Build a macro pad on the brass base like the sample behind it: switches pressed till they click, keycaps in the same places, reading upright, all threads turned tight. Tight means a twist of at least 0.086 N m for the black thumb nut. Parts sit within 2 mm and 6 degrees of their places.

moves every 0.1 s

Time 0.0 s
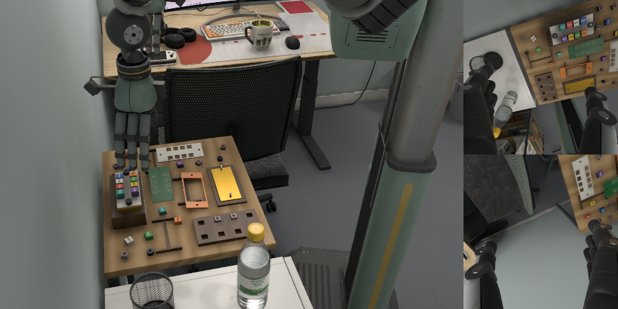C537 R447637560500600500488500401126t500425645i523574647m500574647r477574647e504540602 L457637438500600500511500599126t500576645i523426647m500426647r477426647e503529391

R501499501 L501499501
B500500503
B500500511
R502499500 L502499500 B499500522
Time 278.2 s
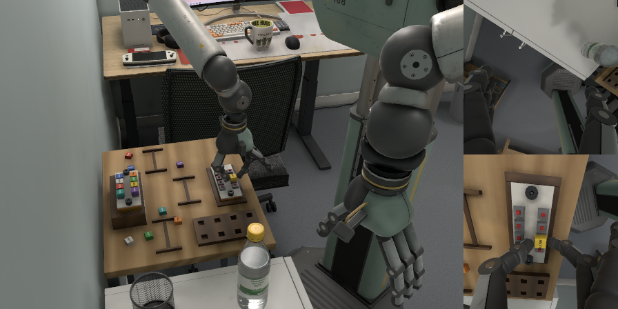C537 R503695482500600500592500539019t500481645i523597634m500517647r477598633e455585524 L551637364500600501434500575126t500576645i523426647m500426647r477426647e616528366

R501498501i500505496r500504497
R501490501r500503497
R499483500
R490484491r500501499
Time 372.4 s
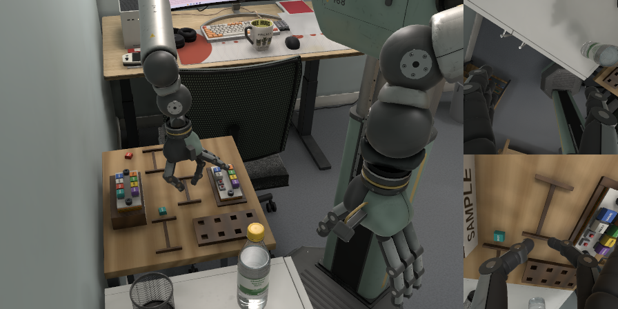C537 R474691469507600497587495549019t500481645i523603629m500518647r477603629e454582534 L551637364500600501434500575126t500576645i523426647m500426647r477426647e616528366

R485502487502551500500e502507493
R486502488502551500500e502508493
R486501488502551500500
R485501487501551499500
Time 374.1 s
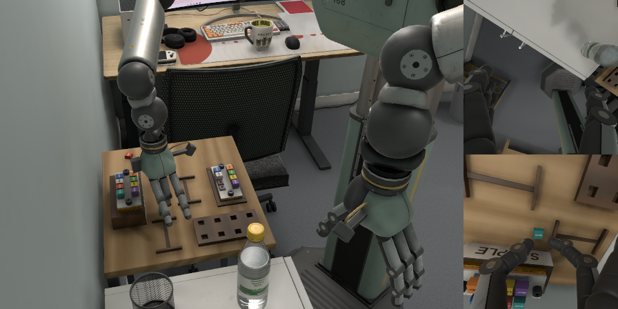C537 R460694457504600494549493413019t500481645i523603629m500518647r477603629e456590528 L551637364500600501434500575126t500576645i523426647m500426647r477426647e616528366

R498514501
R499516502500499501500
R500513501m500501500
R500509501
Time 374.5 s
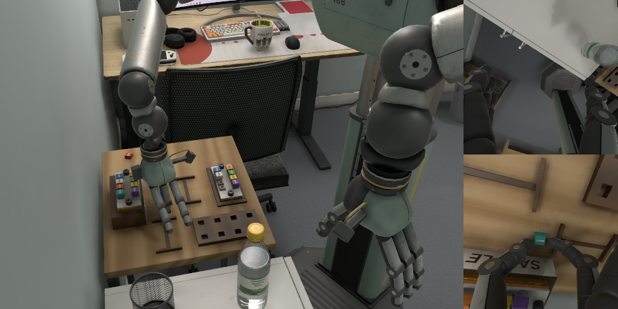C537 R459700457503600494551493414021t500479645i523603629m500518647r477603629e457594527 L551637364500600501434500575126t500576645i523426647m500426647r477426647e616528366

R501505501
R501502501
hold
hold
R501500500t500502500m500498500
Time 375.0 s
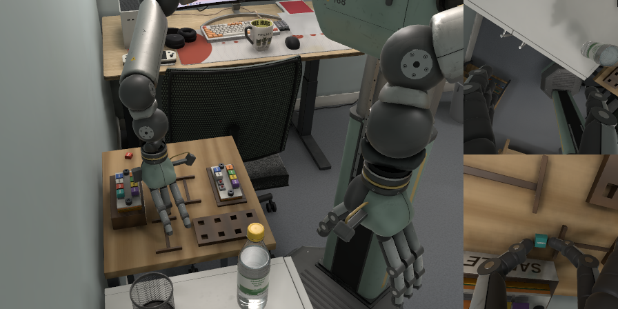C537 R459701457503600494551493414022t500480645i523603629m500519647r477603629e458594527 L551637364500600501434500575126t500576645i523426647m500426647r477426647e616528366

R502498500t500505500m500494500
hold
Rt500505500m500494500
Rt500501500m500498499
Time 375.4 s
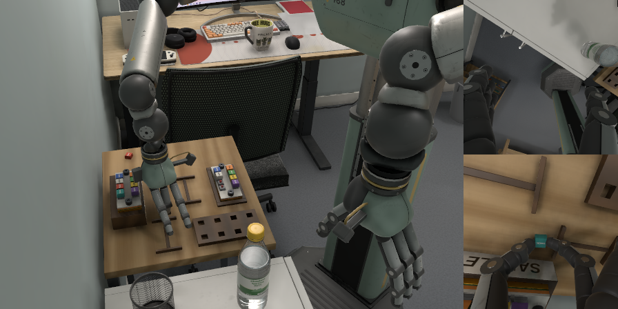C537 R459701457503600494551493414014t500483645i523603629m500515647r477603629e458594527 L551637364500600501434500575126t500576645i523426647m500426647r477426647e616528366

Rt500503498i500498502m500493497r500498502
Rt500505498i500494505m500491496r500494505
hold
Rt500506498i500494505r500494505
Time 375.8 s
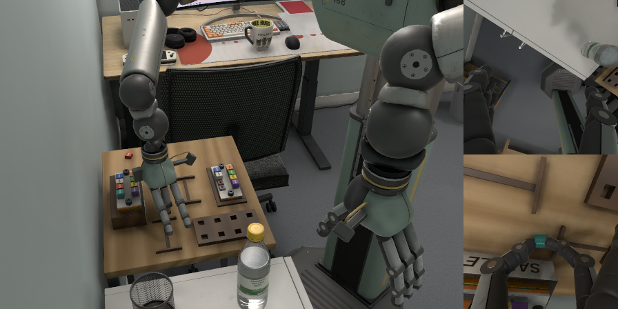C537 R460701457503600494551493414012t500483645i523599633m500513646r477599633e457594527 L551637364500600501434500575126t500576645i523426647m500426647r477426647e616528366

Ri500494505r500494505
Ri500494505r500494505
Ri500493505r500493505
R501497501i500497502r500497502
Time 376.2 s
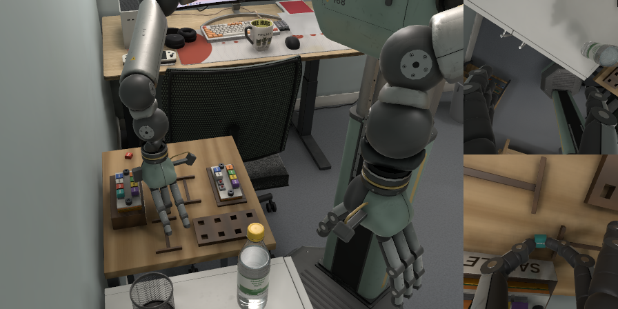C537 R460701457503600494551493414012t500484645i523592638m500513646r477592638e458594527 L551637364500600501434500575126t500576645i523426647m500426647r477426647e616528366

R501490501
R502482502i500499501r500499501
R511482506
R523486511501501500500
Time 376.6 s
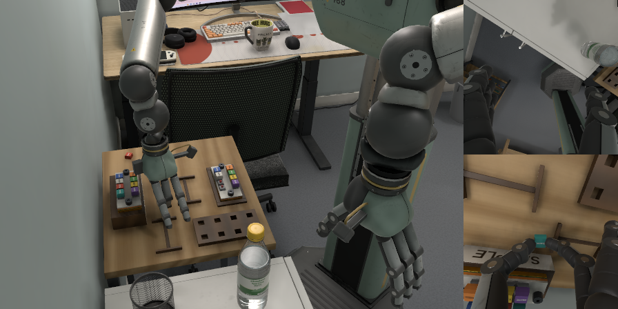C537 R461695458503600493551493414012t500484645i523590639m500513646r477590639e456592529 L551637364500600501434500575126t500576645i523426647m500426647r477426647e616528366

R534491516502504500500i500501499r500501499
R540494519502507501500
R542496521503507501500e501503504
R542496521503507501500e501503501
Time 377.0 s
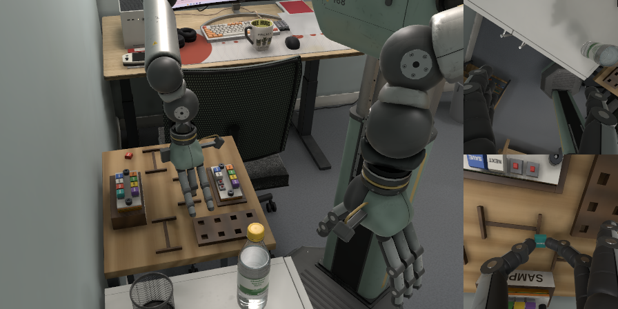C537 R477692466501600496543496410012t500484645i523588641m500513646r477588641e457593533 L551637364500600501434500575126t500576645i523426647m500426647r477426647e616528366

R541495519502506501500e501503498
R540496519502505500500e500498493
R534496516502505500500e499496490
R525497512502504500500e499496489
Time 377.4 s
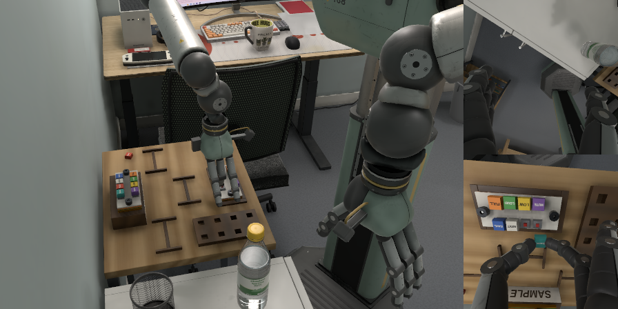C537 R493690473500600499536499407012t500484645i523587641m500513646r477587641e457592532 L551637364500600501434500575126t500576645i523426647m500426647r477426647e616528366

R514499507501502500500e499497492
R504499502e499498497
hold
hold
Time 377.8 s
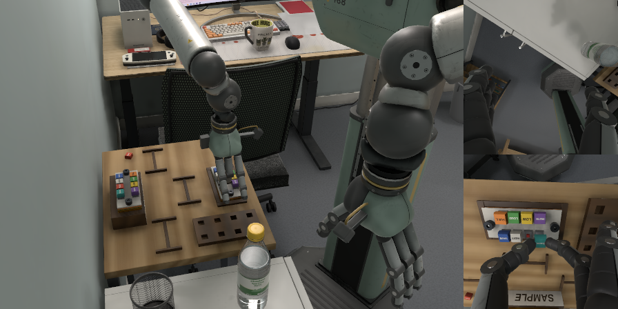C537 R497690475500600500534500406012t500484645i523587641m500513646r477587641e456592530 L551637364500600501434500575126t500576645i523426647m500426647r477426647e616528366

R499506501
R498511501
R498510501
R499506501500499500500
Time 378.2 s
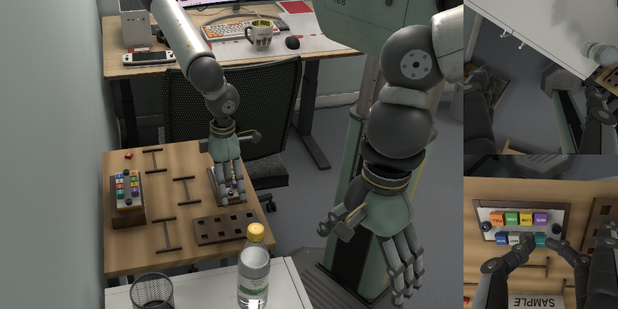C537 R496693475500600500534500406012t500484645i523587641m500513646r477587641e457593530 L551637364500600501434500575126t500576645i523426647m500426647r477426647e616528366

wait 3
Rt500503499i500502499m500496499r500502499
Rt500500499i500501500m500499500r500501500
Rt500499500m500501500
Rt500499500
Rt500499500m500501500
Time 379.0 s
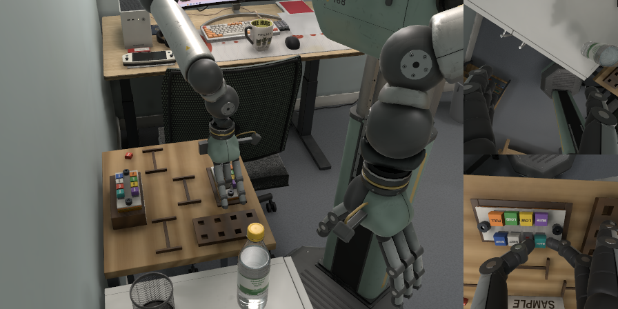C537 R496694475500600500535500406016t500482645i523587642m500515647r477587642e457593530 L551637364500600501434500575126t500576645i523426647m500426647r477426647e616528366

Rt500498500m500501500
Ri500501499m500502500r500501499
Rm500501500
Ri500506496m500501500r500506496
Ri500512491m500501500r500512491
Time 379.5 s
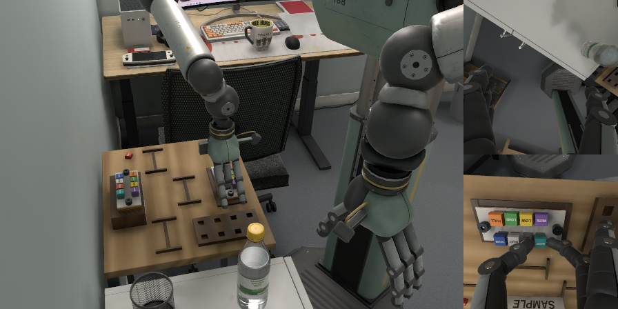C537 R496694475500600500535500406018t500481645i523587642m500516647r477587642e457594530 L551637364500600501434500575126t500576645i523426647m500426647r477426647e616528366

Ri500511493r500511493
R501495500i500512491r500512491
R501486500e497490497
R493483505e494480501
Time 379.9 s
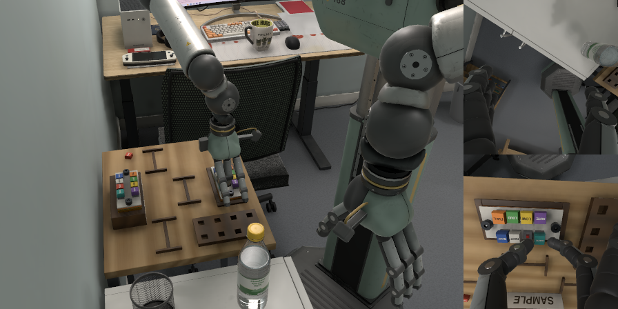C537 R496690475500600500535500406019t500481645i523599632m500517647r477599632e457592530 L551637364500600501434500575126t500576645i523426647m500426647r477426647e616528366

R481487512i500504496r500504496e493478514
R471494518500493501500i500503497r500503497
R464499522499481502500
R460502525498474502500
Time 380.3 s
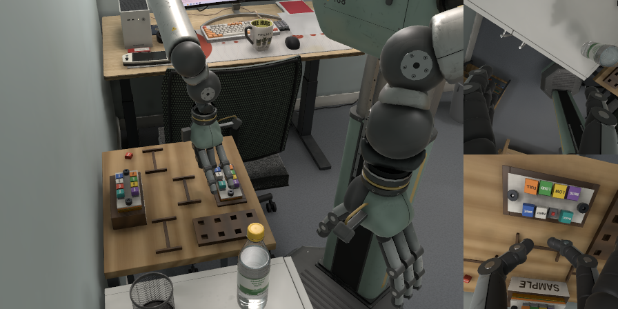C537 R483689482498600499551500414019t500481645i523602629m500517647r477602629e454584540 L551637364500600501434500575126t500576645i523426647m500426647r477426647e616528366

R458503526498476502500
R458503527498479503500
R458503526498480503500
R458503526498480502500
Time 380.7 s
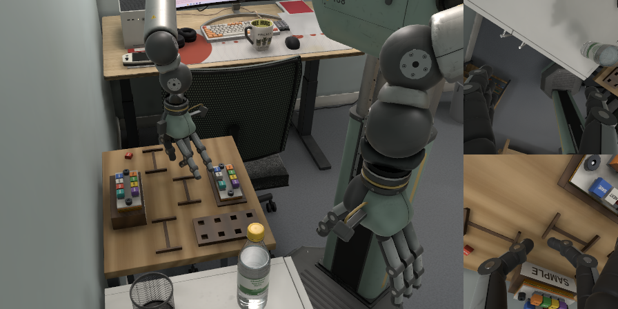C537 R464690494496600495576500434019t500481645i523602629m500517647r477602629e456580558 L551637364500600501434500575126t500576645i523426647m500426647r477426647e616528366

R458503525498480502500
R458503525497480502500
R457503526497480501500
R457503527498480501500
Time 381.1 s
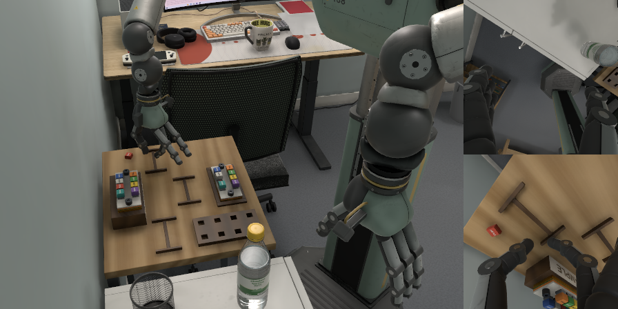C537 R445692504497599490591499459019t500481645i523602629m500517647r477602629e460576569 L551637364500600501434500575126t500576645i523426647m500426647r477426647e616528366

R458503525498480502500
R462502523497482502500
R470501519498486501500
R480500513499491501500
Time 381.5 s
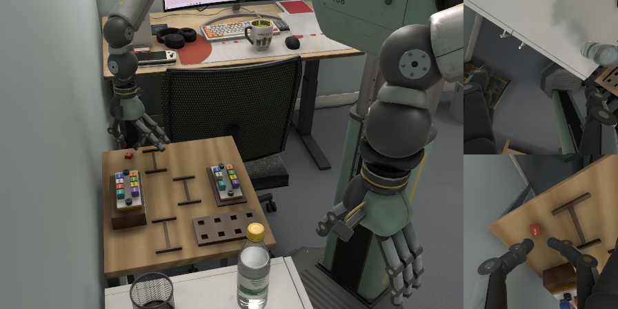C537 R429693513498599487598500482019t500481645i523602629m500517647r477602629e462575573 L550637364500600501434500575126t500576645i523426647m500426647r477426647e616528366

hold
R500499501500499500500
hold
R501499500
hold
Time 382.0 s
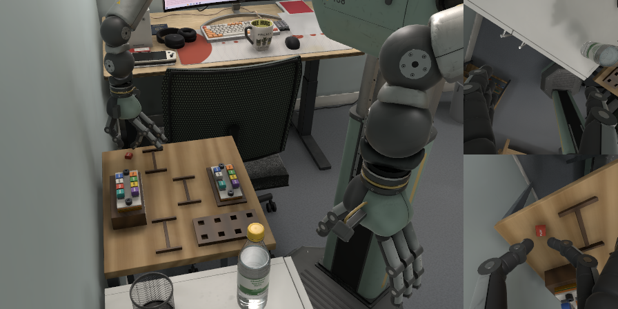C537 R428694514498599486599500484019t500481645i523602629m500517647r477602629e462575573 L551637364500600501434500575126t500576645i523426647m500426647r477426647e616528366

R501503500t500497500m500504500
R502511499
R503515499500500501500
R502515499
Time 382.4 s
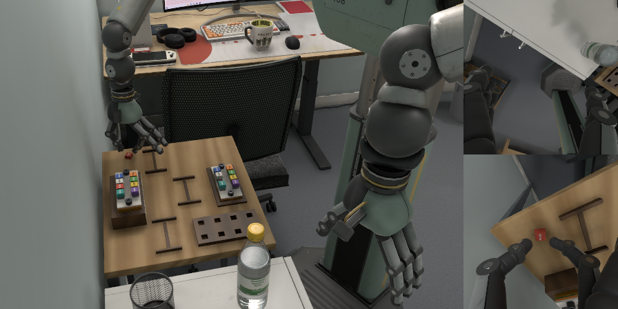C537 R429698514498599486599500484025t500478645i523602629m500521647r477602629e461577572 L551637364500600501434500575126t500576645i523426647m500426647r477426647e616528366

R501511500e496503491
R501507500
R501503500
hold
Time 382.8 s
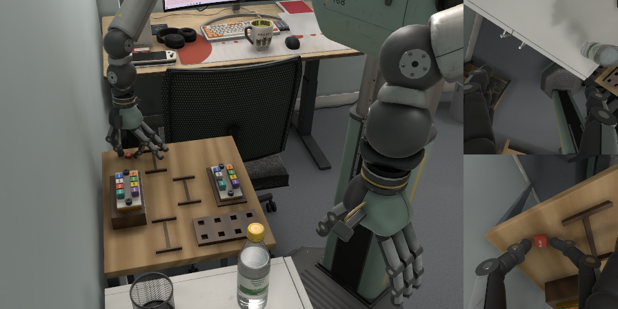C537 R429701513497599486599500484026t500478645i523602629m500521646r477602629e460578570 L551637364500600501434500575126t500576645i523426647m500426647r477426647e616528366

hold
hold
R501500501t500501500m500499500
R501499501t500505500m500496500
hold
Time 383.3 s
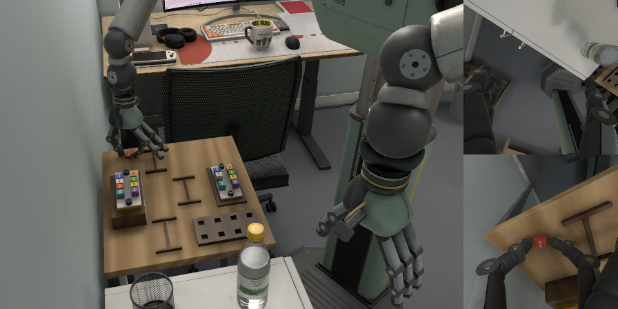C537 R429701513497599486599500484022t500479645i523602629m500519646r477602629e460578570 L551637364500600501434500575126t500576645i523426647m500426647r477426647e616528366

Rm500495500
Rt500505500m500495500
Rt500505500m500495500
Rm500495500
Rt500502499m500497499
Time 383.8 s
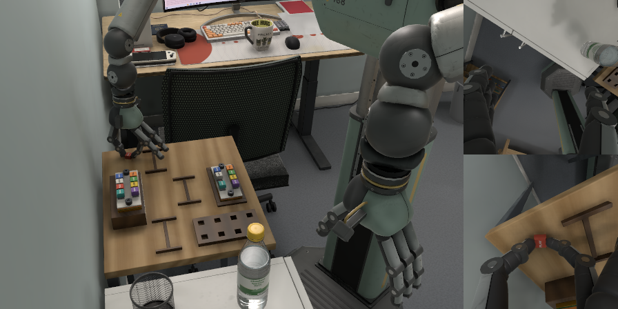C537 R429701514497599486599500484014t500483645i523602629m500515647r477602629e460578570 L551637364500600501434500575126t500576645i523426647m500426647r477426647e616528366

R501499500t500504498i500495504m500492497r500495504
Ri500494505m500492496r500494505
Rt500506498i500494505m500491497r500494505
Ri500494505r500494505
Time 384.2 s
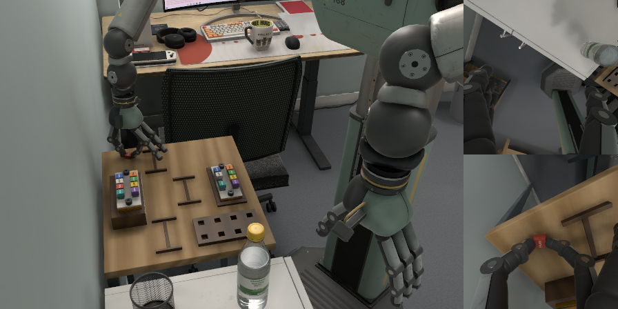C537 R429701513497599486599500484012t500483645i523597633m500513646r477597633e460578570 L550637364500600501434500575126t500576645i523426647m500426647r477426647e616528366

Ri500494505r500494505
Ri500493505r500493505
Ri500493504r500493504
hold
